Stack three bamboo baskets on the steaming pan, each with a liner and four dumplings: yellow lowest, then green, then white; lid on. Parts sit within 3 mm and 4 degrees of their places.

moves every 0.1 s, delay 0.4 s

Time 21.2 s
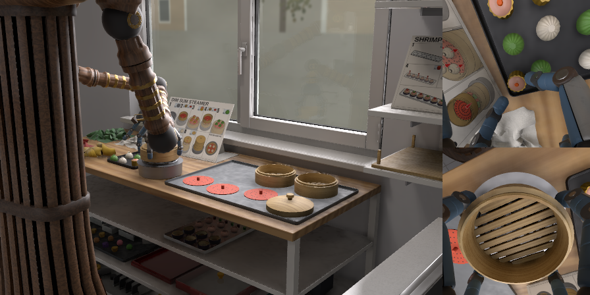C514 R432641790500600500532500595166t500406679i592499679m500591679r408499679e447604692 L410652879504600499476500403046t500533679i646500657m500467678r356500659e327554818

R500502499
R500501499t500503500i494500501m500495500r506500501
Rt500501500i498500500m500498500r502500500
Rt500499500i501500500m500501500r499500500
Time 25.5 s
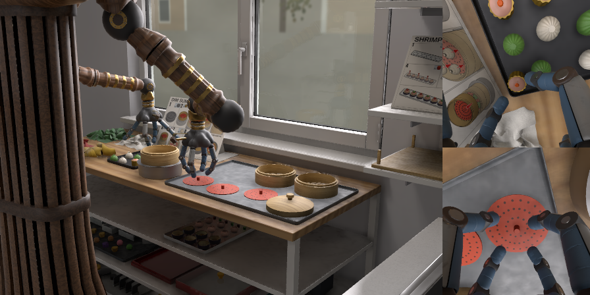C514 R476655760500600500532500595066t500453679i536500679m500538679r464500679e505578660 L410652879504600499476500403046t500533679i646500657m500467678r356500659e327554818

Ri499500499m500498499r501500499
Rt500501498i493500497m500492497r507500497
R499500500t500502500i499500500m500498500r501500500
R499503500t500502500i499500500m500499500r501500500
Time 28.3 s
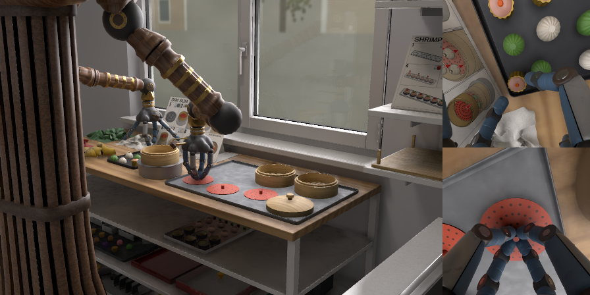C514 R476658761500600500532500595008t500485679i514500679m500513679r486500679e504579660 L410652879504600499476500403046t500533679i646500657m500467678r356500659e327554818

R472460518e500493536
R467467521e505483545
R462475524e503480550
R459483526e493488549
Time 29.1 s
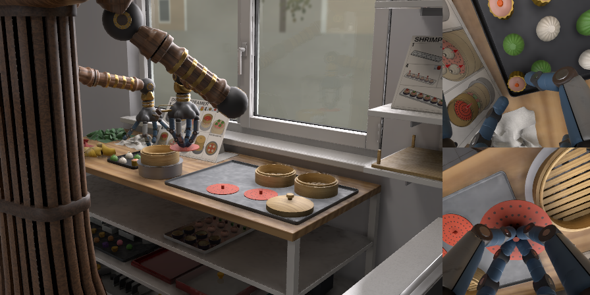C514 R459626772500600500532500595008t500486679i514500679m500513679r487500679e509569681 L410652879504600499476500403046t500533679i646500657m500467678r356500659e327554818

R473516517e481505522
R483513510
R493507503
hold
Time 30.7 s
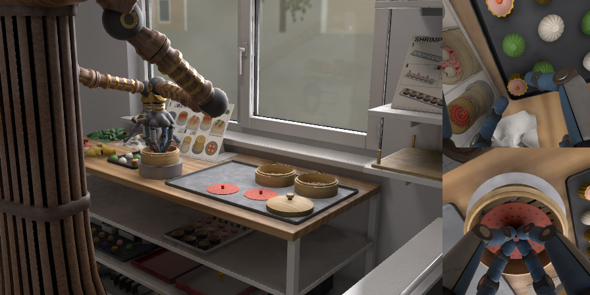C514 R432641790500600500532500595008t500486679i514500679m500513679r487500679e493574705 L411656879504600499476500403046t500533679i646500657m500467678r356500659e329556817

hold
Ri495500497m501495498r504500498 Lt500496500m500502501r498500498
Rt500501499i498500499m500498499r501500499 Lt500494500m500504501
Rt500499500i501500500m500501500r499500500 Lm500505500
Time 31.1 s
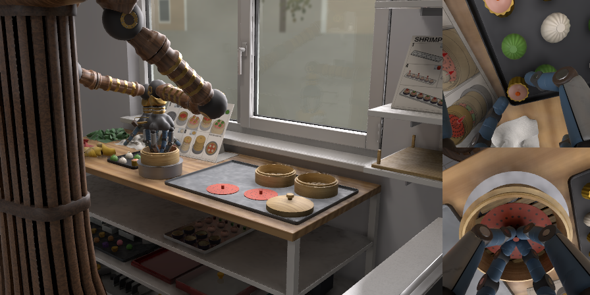C514 R433644790500600500532500595008t500486679i514500679m500513679r487500679e492575704 L411659879504600499476500403046t500533679i646500657m500467678r356500659e331556817

Rt500498500i501500500m500501500r499500500 Lt500494499m500503499
Rt500498500i502500500m500502500r498500500 Lt500494500m500501499
Rt500498500i503500500m500503500r498500500 Lt500495500
Rt500496500i505500500m500506500r495500500 Lt500495500
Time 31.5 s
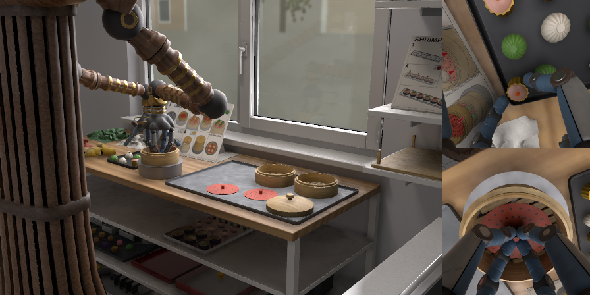C514 R433644790500600500532500595009t500485679i515500679m500513679r486500679e492575704 L411659879504600499476500403039t500528679i646500657m500469680r357500660e331556817

Rm500505500 Lt500498499i499500501m500504499r498500498
Li495500504m500505498r500500499
Li494500505r501500501
R500498499 L500498499t500498499i494500505m500506498r501500501
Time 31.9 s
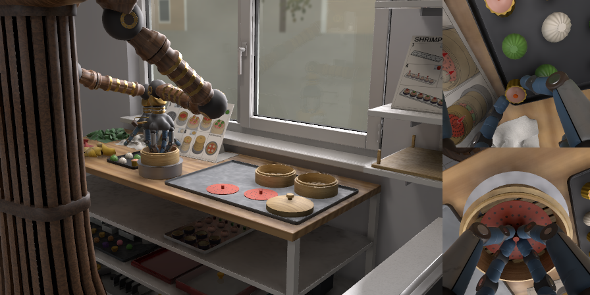C514 R433644790500600500532500595013t500483679i517500679m500516679r484500679e492575704 L411659879504600499476500403034t500523679i646500657m500469679r357500660e331556817

R500489498e503494505 L500491498i494500504
R502478498e507490506 L500483495i495500503m500504499
R508465497500499500500e511486504 L501478485500499500500
R517457495500498500500t500498500i502500500m500502500r498500500e516483501 L503477474500498500500
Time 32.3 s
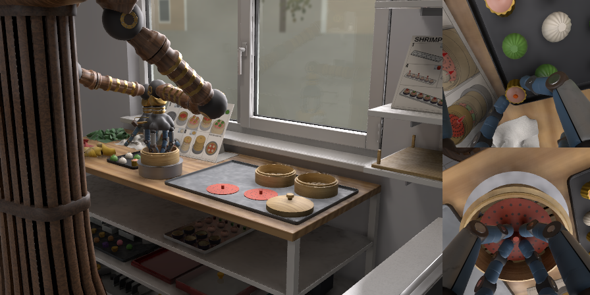C514 R433643790500600500532500595021t500480679i520500679m500520679r480500679e492575704 L411659879504600499476500403033t500522679i641500662m500470679r360500663e331556817

R527458492500497500500t500492500i508500500m500508500r492500500e520482495 L505475462500497500500
R535462490500497500500t500487500i513500500m500513500r486500500e528473492 L506473454500496500500
R541467488499497500500t500483500i517500500m500517500r482500500e534465489 L507473451499496500500
R544472488499497500500t500482500i519500500m500519500r481500500e531470484 L507475450499497500500
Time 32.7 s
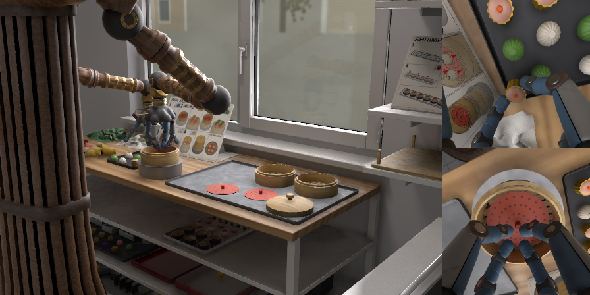C514 R436630789500600500531499595021t500480679i521500679m500520679r480500679e497569705 L411651874504600499477500403032t500522679i636500665m500471679r359500662e323555818

R546476488499498500500t500482500i519500500m500520500r481500500e525479478 L507477449499497500500
R547478487499498500500t500482500i519500500m500520500r481500500e521483476 L507478449499496500500
R548481487499497500500t500482500i519500500m500520500r481500500e519485475 L507480448499496501500
R549485487500497500500t500482500i519500500m500519500r481500500e518486474 L507482447498497501500
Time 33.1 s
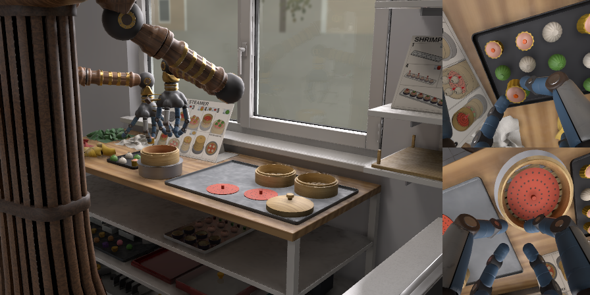C514 R450617785500600501527499596049t500465679i534500679m500533679r466500679e507560701 L414641856505600500482501402031t500522679i636500665m500471679r359500662e315556817

R550487487500497500500t500482500i519500500m500519500r481500500e516486474 L508484447498497500500
R550489486499497500500t500482500i519500500m500519500r481500500e514487475 L507487447499496500500
R550491487500498499500t500482500i519500500m500519500r481500500e512487476 L507490446499496501500
R549494487500498499500t500482500i519500500m500519500r481500500e510489477 L507494445499497501500
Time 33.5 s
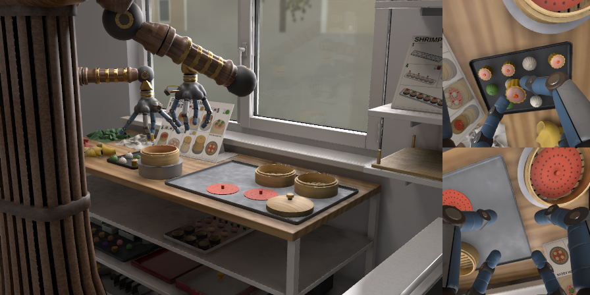C514 R474607780500600500522500597101t500439679i559500679m500560679r441500679e519551686 L417631831505600500488501401031t500522679i636500665m500472679r359500662e310559815

R550496487500497500500t500485500i517500500m500517500r483500500e509490478 L507499446499497500500
R550498487500497500500e508490480 L506504449499497500500
R550501487500497499500e506492481 L505507458500498500500
R549505487500498499500e504494483 L503508471500498500500
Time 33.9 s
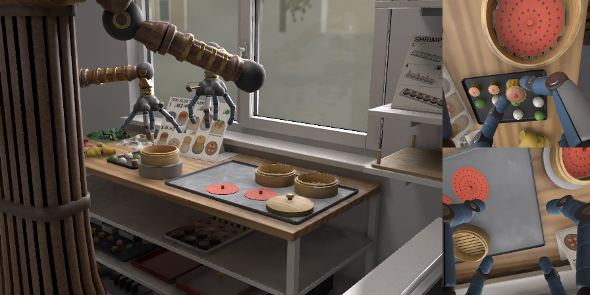C514 R493604774500600500519500598140t500419679i579500679m500579679r421500679e524547677 L420627811504600500493500400031t500522679i636500665m500472679r359500662e312562813

R548509487500498499500e503495486 L501505486
R547512487500497499500e502497488 L499501495499500500500
R546516488500497499500e501499491
R544521488500498499500e500501494
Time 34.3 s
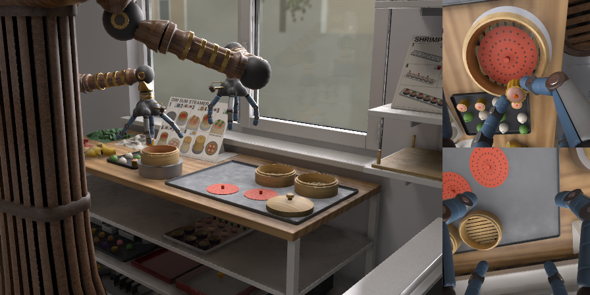C514 R518605768499600500514500599166t500408679i593500679m500593679r407500679e527542664 L423629790505600501498501400031t500522679i636500665m500472679r359500662e317569808

R540527489500498499500e499504497
R536532490500497499500e494514501
R531538492501497499500
R525543494501498499500
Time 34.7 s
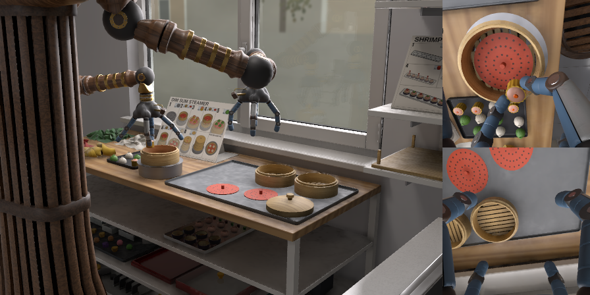C514 R539612763499600500509500600166t500407679i593500679m500593679r407500679e528542659 L423630789504600500498500400031t500522679i636500665m500472679r359500662e317570808

R517547495500498499500
R510546497500497498500
R504538498e493513510
R500527499500499499500
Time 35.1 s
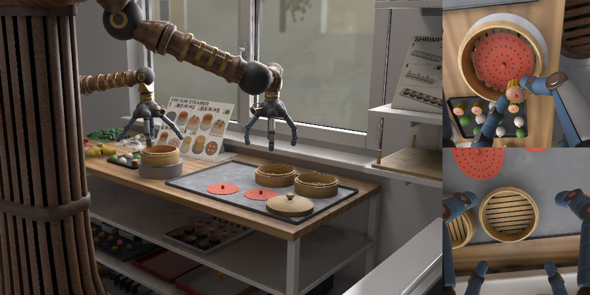C514 R554629759499600500505500600166t500407679i593500679m500593679r407500679e525548659 L423630789504600500498500400031t500522679i636500665m500472679r359500662e317570808

R498513500
hold
hold
R498499500
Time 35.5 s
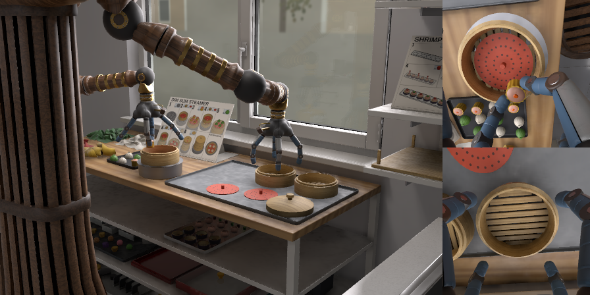C514 R558646758499600500502501600166t500407679i593500679m500593679r407500679e522554662 L423630789504600500498500400031t500522679i636500665m500472679r359500662e317570808

hold
hold
R498498500
R497498500
hold
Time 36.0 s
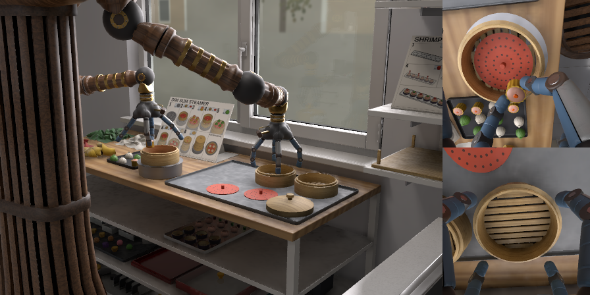C514 R557647758500600500502500600166t500407679i593500679m500593679r407500679e522555662 L423630789504600500498500400031t500522679i636500665m500472679r359500662e317570808

R498499500
hold
hold
Rt500494500i506500500m500505500r494500500 L498505499500498500500
Rt500490500i510500500m500510500r490500500 L499512498500496500500
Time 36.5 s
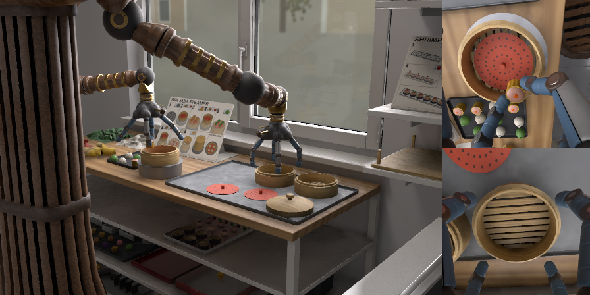C514 R557647758500600500502500600166t500407679i593500679m500593679r407500679e522555662 L423630789504600500498500400031t500522679i636500665m500472679r359500662e317570808

L499517499
Ri505500499 L499518500
L499516499500499500500
L499512499
L498507500
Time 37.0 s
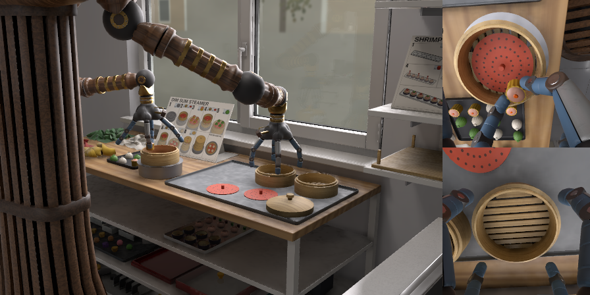C514 R557647758500600500502500600180t500400679i600500680m500600679r400500679e522555662 L423633789504600500501500400031t500522679i636500665m500472679r359500662e317571806

L498503500i500500501r501500500
Lt500499500m500501500r501500500
Lt500501500i499500500m500499500r499500500
Lt500502500i499500500m500498500
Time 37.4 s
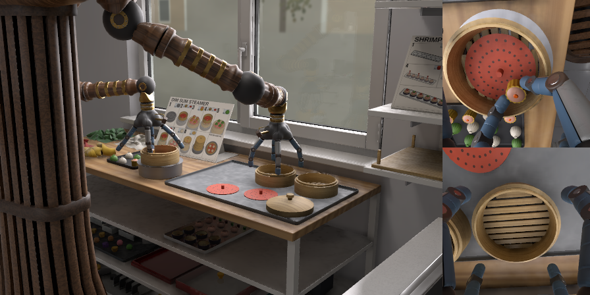C514 R557647758500600500502500600186t500397679i603500679m500603679r397500679e522555662 L423640789504600500502500400031t500522679i636500665m500472679r359500662e317574804

Lt500503500m500498500
Lt500503500m500497500r501500501
Lt500505500i503500498m500497500r499500499
Lt500505500i507500495m500499500r497500498
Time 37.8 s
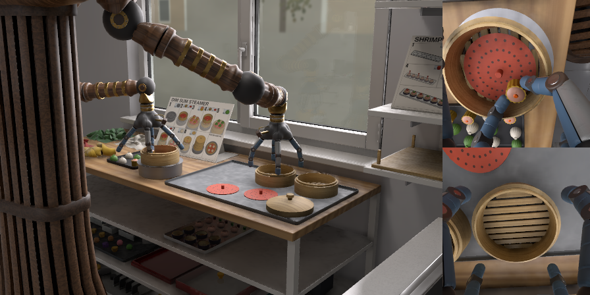C514 R557647758500600500502500600186t500397679i603500679m500603679r397500679e522555662 L423640789504600500502500400032t500523679i635500666m500471679r360500662e316575804

Li507500495m500501500r496500496
Li506500495m500502500r496500497
L499498500i505500496
L499489500r498500498e502494506
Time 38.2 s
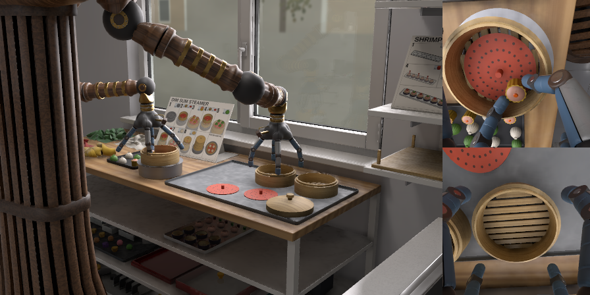C514 R557647758500600500502500600186t500397679i603500679m500603679r397500679e522555662 L423640789504600500502500400040t500527679i636500665m500468679r359500662e316574804

L498477500t500503500m500498500e503490509
L498466505e505487511
L499462512500499501500e507485512
L498470525500498502500e506483513
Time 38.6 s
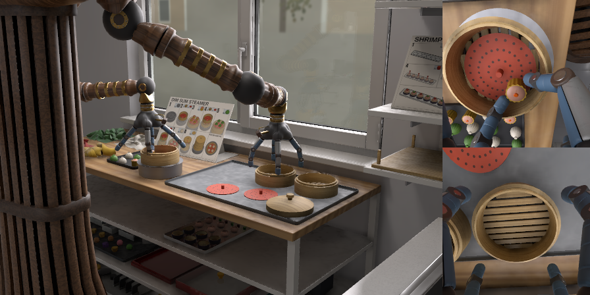C514 R557647758500600500502500600186t500397679i603500679m500603679r397500679e522555662 L423640789504600500502500400041t500530679i644500659m500469679r355500658e316574804

L498482537500498502500e502484512
L497497547500498502500e500487510
L497509550500498502500e500490508
L496518549500497501500e501492505
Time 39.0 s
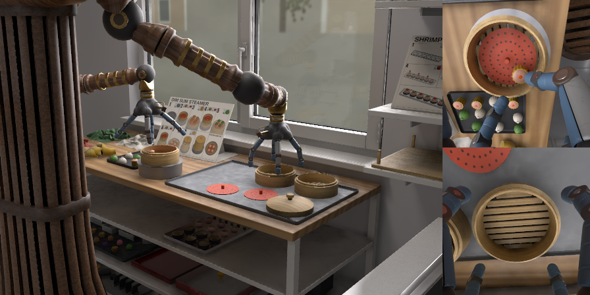C514 R557647758500600500502500600186t500397679i603500679m500603679r397500679e522555662 L423625793503600500503500400045t500533679i646500658m500468679r354500657e318569808

L496523547500497501500
L497528545501498501500
L498533542501498502500
L497537538501498502500e514501500
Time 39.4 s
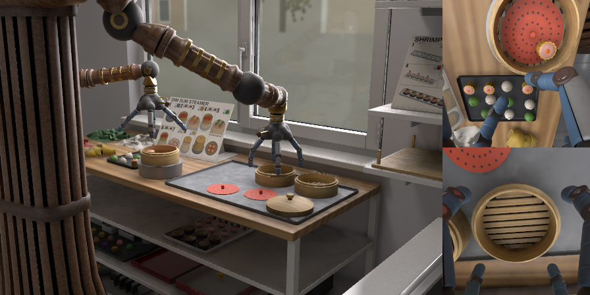C514 R557647758500600500502500600186t500397679i603500679m500603679r397500679e522555662 L422627816500600499507499400046t500533679i646500658m500467679r354500657e317563813

L497538534501498501500e515502499
L497532526501498500500e513503498
L498523516501498500500
L498513507
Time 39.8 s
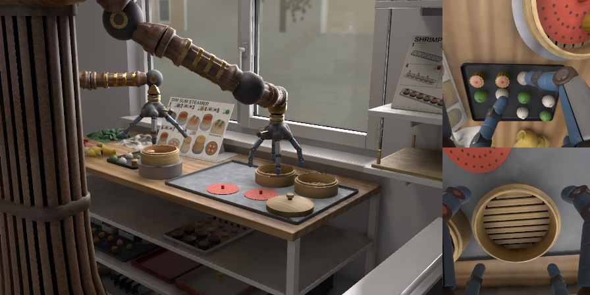C514 R557647758500600500502500600186t500397679i603500679m500603679r397500679e522555662 L421639832497600499510499401046t500533679i646500658m500467679r354500657e320563813

hold
hold
hold
hold
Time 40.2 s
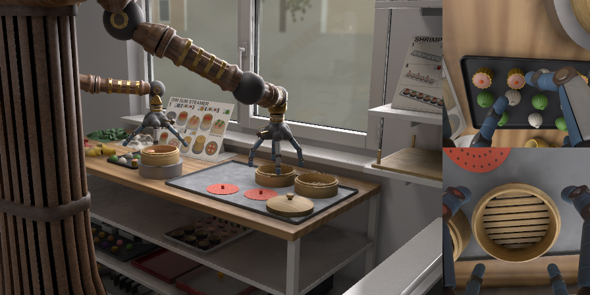C514 R557647758500600500502500600186t500397679i603500679m500603679r397500679e522555662 L421652843495600498513499401046t500533679i646500658m500467679r354500657e325563812

hold
L499504498
L498509497
L498513497
L498513499
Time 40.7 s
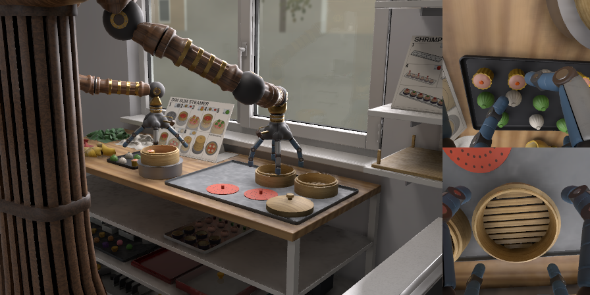C514 R557647758500600500502500600186t500397679i603500679m500603679r397500679e522555662 L421652843496600499513500401046t500533679i646500658m500467679r354500657e325564812

L498510499
L499505499
hold
hold
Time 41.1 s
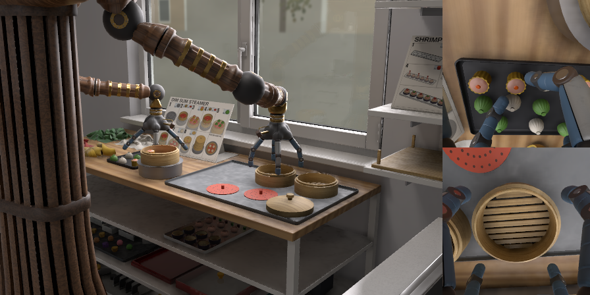C514 R557647758500600500502500600186t500397679i603500679m500603679r397500679e522555662 L421656842496600499513500401046t500533679i646500658m500467679r354500657e325566811

Lt500496500m500503500
Lt500494500m500505500
Lm500505500
Lt500494500m500506500
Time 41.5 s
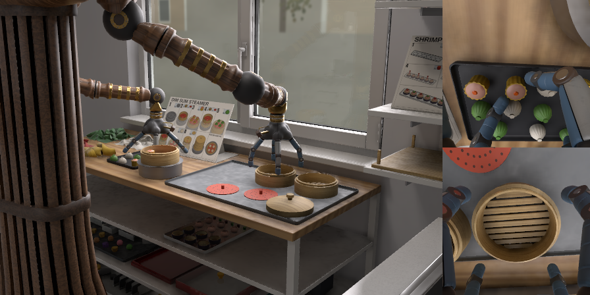C514 R557647758500600500502500600186t500397679i603500679m500603679r397500679e522555662 L421659842496600499513500401046t500533679i646500658m500467679r354500657e326567810

Lt500494500m500506500
Lt500494500m500506500
Lt500497498i498500502m500504497r502500502
L498500500i495500504m500504497r504500504
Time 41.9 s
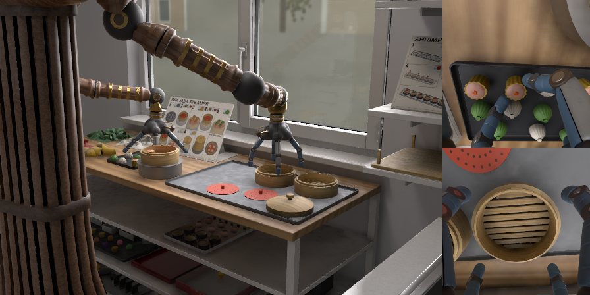C514 R557647758500600500502500600186t500397679i603500679m500603679r397500679e522555662 L421659842496600499513500401035t500527679i646500658m500472679r354500657e326567810

L498499500i494500505r505500505
L499491499i494500505r507500506
L500480498t500498499i495500504r504500503e501491507
L503469491i496500503r501500501
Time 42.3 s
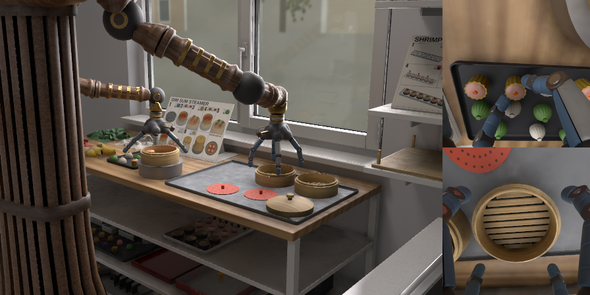C514 R557647758500600500502500600186t500397679i603500679m500603679r397500679e522555662 L421659842496600499513500401032t500525680i645500658m500473680r355500658e326567810

L506462483r501500501
L510462475500499500500
L512465470i499500501r500500499e509492505
L514469465500499501500e512493504
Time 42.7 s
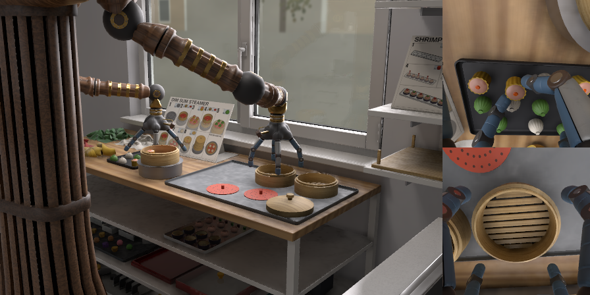C514 R557647758500600500502500600186t500397679i603500679m500603679r397500679e522555662 L421651840496600499513500401031t500525679i637500664m500474679r361500664e324564812

L515472463e515496502
L516476461499499500500r503500502e518499500
L516479460499499500500e519500498
L517484457499499500500e522502496
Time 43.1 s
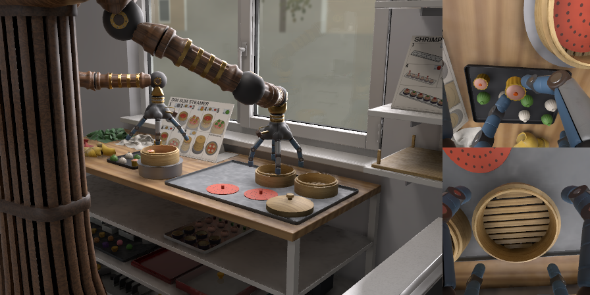C514 R557647758500600500502500600186t500397679i603500679m500603679r397500679e522555662 L426637830496600500514501401031t500525679i636500665m500474679r362500664e325562813

L518490456e524503495
L518498457500499500500e525506493
L517505460500499500500e524509490
L512509469e518509490
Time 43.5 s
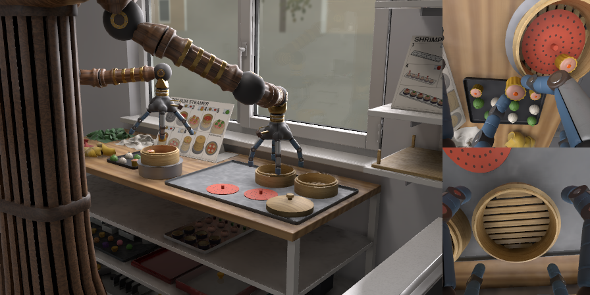C514 R557647758500600500502500600186t500397679i603500679m500603679r397500679e522555662 L433627813496600500516500401031t500525679i636500666m500474679r364500665e331562813

L507510479e512506493
L502506490
hold
hold
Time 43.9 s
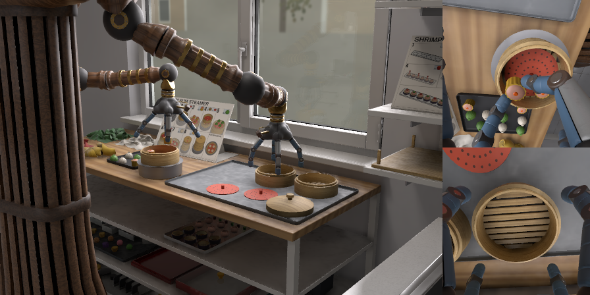C514 R557647758500600500502500600186t500397679i603500679m500603679r397500679e522555662 L442628793495600500517501401031t500525679i636500666m500474679r365500666e342565809

L499505499
L499512498499499500500
L499517499
L499518500
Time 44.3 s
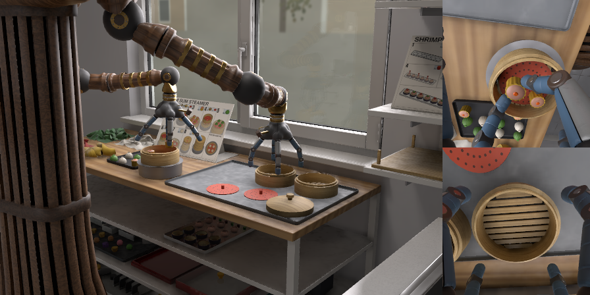C514 R557647758500600500502500600186t500397679i603500679m500603679r397500679e522555662 L443630791496600500517500401031t500525679i636500666m500474679r365500666e343566808

L498515500
L498512500
L499507500
L499503499m500502499
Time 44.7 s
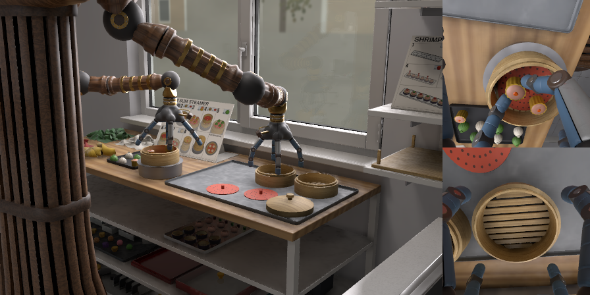C514 R557647758500600500502500600186t500397679i603500679m500603679r397500679e522555662 L443637791495600499518500402031t500525679i636500666m500474679r365500666e343569806

Lt500499500m500501500
L498500500t500501500m500499500
Lt500502500m500498500
Lt500502500m500498500
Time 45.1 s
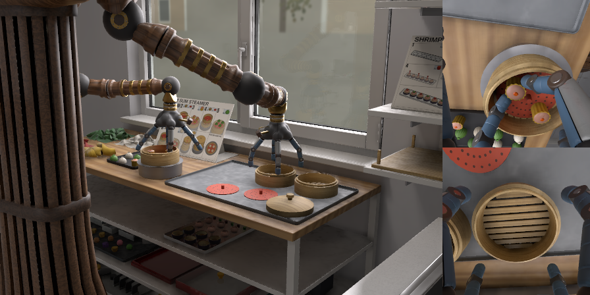C514 R557647758500600500502500600186t500397679i603500679m500603679r397500679e522555662 L443640791495600499518499402031t500525679i636500666m500474679r365500666e342570805

L499499499t500503500m500497500
Lt500504500i502500498r498500498
Li506500495m500498500r494500495
Li508500494r492500494
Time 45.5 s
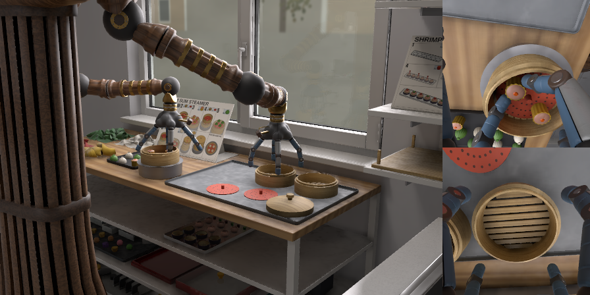C514 R557647758500600500502500600186t500397679i603500679m500603679r397500679e522555662 L443641791496600499518500402034t500526679i636500666m500473679r365500666e342571805

Li507500494
L498498500i505500496r495500496e502496503
L498489500r497500498e503493505
L499478500501501500500t500502500m500497500e503491506
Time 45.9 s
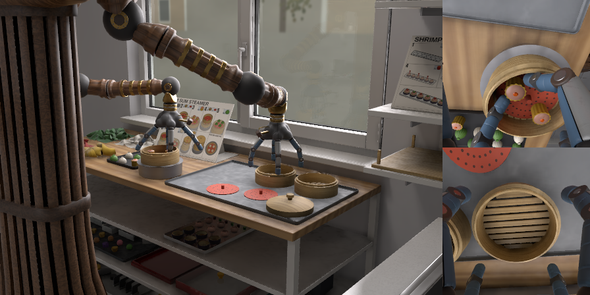C514 R557647758500600500502500600186t500397679i603500679m500603679r397500679e522555662 L443641791496600499518500402040t500530679i639500663m500471679r362500663e342571805

L499466502500506499500r499500499e503485510
L498460505500512499500t500502500e501480514
L496465515500514499500e498479515
L494477523500513499500r496500496e495481514
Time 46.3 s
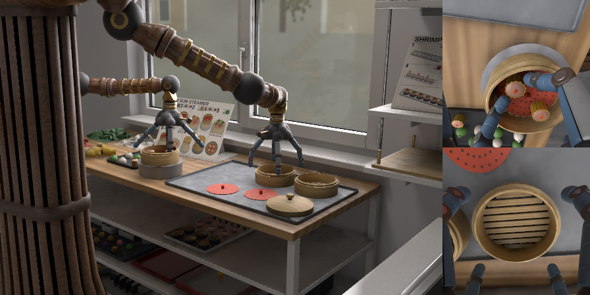C514 R557647758500600500502500600186t500397679i603500679m500603679r397500679e522555662 L443638791496600499518500402041t500530679i646500658m500470679r354500658e342569806

L492492533500514499500r495500496e490485512
L491505540499516499500e488488510
L491514541499516499500e488491507
L491519540500516498500r499500499e489494505
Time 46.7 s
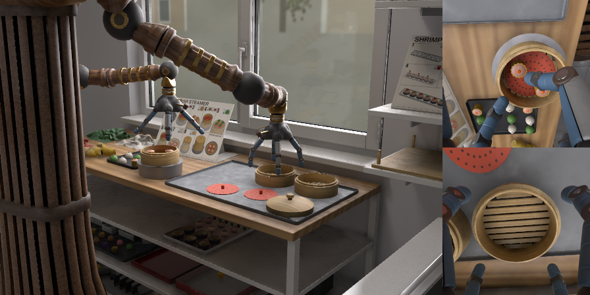C514 R557647758500600500502500600186t500397679i603500679m500603679r397500679e522555662 L442622797497600500499500400046t500532679i646500658m500467679r358500661e341560813

L491522538500517498500e491496503
L491524538500517498500e494497503
L492525538500517498500e497497502
L492525538500516498500e500498501
